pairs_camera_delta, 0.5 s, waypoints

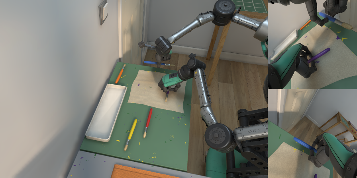R 133 -126 1284, -2 72 69, 21 -67 71, 2, tips 17 34 106, 19 57 108, 6 45 63, -10 42 56, -22 42 51. L 169 12 1206, -1 72 69, 98 16 -16, 3, tips 18 -35 106, 18 -59 107, 6 -45 63, -10 -43 56, -22 -42 51. Base. Camera 834, 2 -72 -69

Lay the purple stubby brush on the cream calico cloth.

R: position x=+0 y=+6 z=-6 rotation rx=-1.1 ry=-2.2 rz=-3.1 grip=-1 thumb thumb_x=+1 thumb_y=+4 thumb_z=-2 index index_x=+1 index_y=-6 index_z=-3 middle middle_x=+0 middle_y=+0 middle_z=+0 ring ring_x=+0 ring_y=+0 ring_z=+0 little little_x=+0 little_y=+0 little_z=+0 | L: position x=+0 y=-10 z=-10 rotation rx=-0.1 ry=+0.5 rz=+0.3 grip=+9 thumb thumb_x=+0 thumb_y=+7 thumb_z=+1 index index_x=-1 index_y=-7 index_z=+0 middle middle_x=+0 middle_y=+1 middle_z=+3 ring ring_x=+0 ring_y=+1 ring_z=+2 little little_x=+1 little_y=+1 little_z=+2 | base forward=+0 left=+0 turn_left=+0.0
